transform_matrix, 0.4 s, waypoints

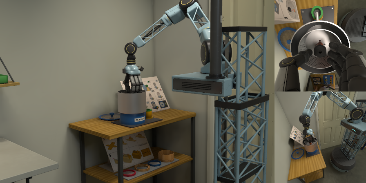R 702 -22 220, 0 0 -100, -98 20 0, 51, tips 0 -38 176, 30 35 178, 0 36 178, -30 36 178. Camera -914 1641 569, 68 -72 -15, -73 -68 -2
matrix: -0.197 -0.980 0.000 0.702 -0.980 0.197 -0.004 -0.022 0.003 -0.001 -1.000 0.220; gripper: 0.051; thumb: 0.000 -0.038 0.176; index: 0.030 0.035 0.178; middle: 0.000 0.036 0.178; ring: -0.030 0.036 0.178

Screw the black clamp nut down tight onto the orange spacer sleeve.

matrix: 0.175 -0.985 0.005 0.702 -0.985 -0.175 -0.009 -0.022 0.010 -0.004 -1.000 0.208; index: 0.030 0.036 0.178; middle: 0.000 0.037 0.178; ring: -0.030 0.037 0.178
